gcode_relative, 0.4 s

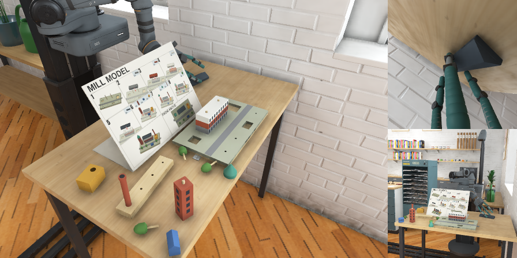R 420 315 35, 35 71 -62, -27 -55 -79, 70. Base. Camera 1066 -731 650, -43 67 -61, 84 54 0

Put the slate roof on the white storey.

G91 G1 X-0.3 Y-0.6 Z12.9 A0.0 B0.0 C0.0 S58.5
